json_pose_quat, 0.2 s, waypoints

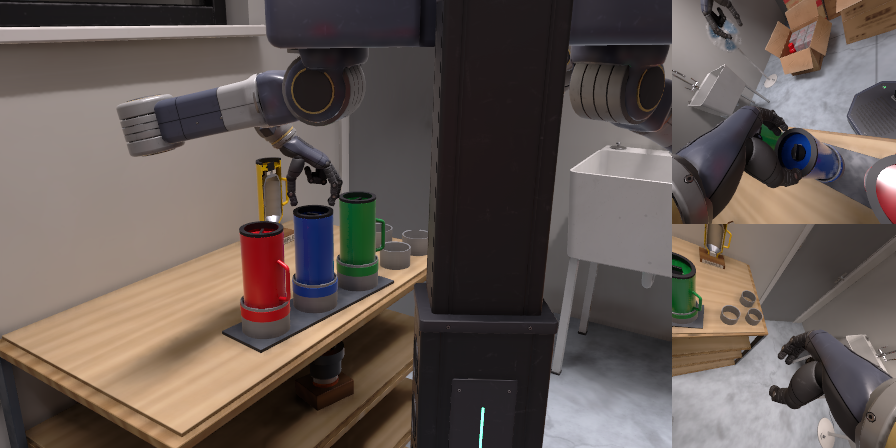R 475 -184 361, 0 0 -100, 96 28 0, 43, tips 15 17 124, 24 76 125, 6 76 125, -10 40 66, -22 39 59. L 415 266 262, 0 0 -100, -14 99 0, 64, tips 15 -7 124, 24 -86 125, 6 -86 125, -10 -40 66, -21 -39 60. Base. Camera -827 140 615, 95 6 -31, 6 -100 -1
{"right": {"position": [0.475, -0.184, 0.361], "rotation": [0.001, 0.601, 0.799, -0.001], "gripper": 0.043, "thumb": [0.015, 0.017, 0.124], "index": [0.024, 0.076, 0.125], "middle": [0.006, 0.076, 0.125], "ring": [-0.010, 0.040, 0.066], "little": [-0.022, 0.039, 0.059]}, "left": {"position": [0.415, 0.266, 0.262], "rotation": [0.001, 0.070, -0.998, 0.000], "gripper": 0.064, "thumb": [0.015, -0.007, 0.124], "index": [0.024, -0.086, 0.125], "middle": [0.006, -0.086, 0.125], "ring": [-0.010, -0.040, 0.066], "little": [-0.021, -0.039, 0.060]}, "base": [0.000, 0.000, 0.000]}

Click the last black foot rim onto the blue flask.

{"right": {"position": [0.476, -0.184, 0.361], "gripper": 0.044, "thumb": [0.015, 0.018, 0.124], "middle": [0.006, 0.075, 0.125], "ring": [-0.010, 0.040, 0.065], "little": [-0.021, 0.039, 0.060]}, "left": {"gripper": 0.066, "index": [0.024, -0.087, 0.125], "middle": [0.006, -0.088, 0.125]}}
